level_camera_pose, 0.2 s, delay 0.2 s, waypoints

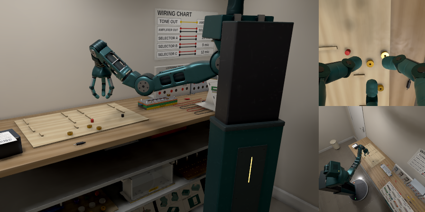R -274 333 1259, -1 100 0, 8 0 -100, 36, tips 0 -26 153, 23 13 153, -23 13 153. Base. Camera 503, 1 29 96, 100 -2 0
R431583565499600500508500400036t500500500i500500500m500500500 B500500500

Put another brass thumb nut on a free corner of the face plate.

R432584565499600500508500400035t500501500m501499500 B477499552
